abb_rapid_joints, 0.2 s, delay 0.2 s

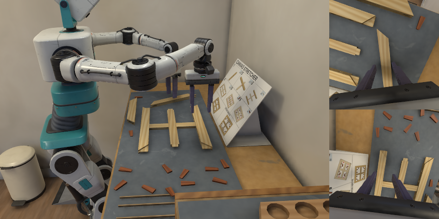R joints 92 46 -86 79 -90 96 137, 540 -300 153, 0 0 -100, -97 24 0, 58. L joints 89 20 -97 75 91 -83 -113, 535 99 64, -1 0 -100, -22 98 0, 58. Torso joints 367. Base. Camera 162 -1144 613, 23 86 -45, 96 -27 -3
T_ROB_R: MoveAbsJ [91.9,45.8,-85.5,79.4,-89.7,95.8,137.4], vmax, fine, tool0;
T_ROB_R: g_MoveTo 58.3;
T_ROB_L: MoveAbsJ [88.6,20.2,-96.9,74.6,91.1,-82.6,-112.9], vmax, fine, tool0;
T_ROB_L: g_MoveTo 58.3;
Set_torso [367.2];
Set_base [0.0,0.0,0.0];

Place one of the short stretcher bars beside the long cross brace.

T_ROB_R: MoveAbsJ [91.8,45.8,-85.6,79.3,-89.7,95.8,137.4], vmax, fine, tool0;
T_ROB_L: MoveAbsJ [87.8,20.3,-97.1,72.6,90.4,-82.1,-117.5], vmax, fine, tool0;
Set_base [-0.3,0.0,0.0];
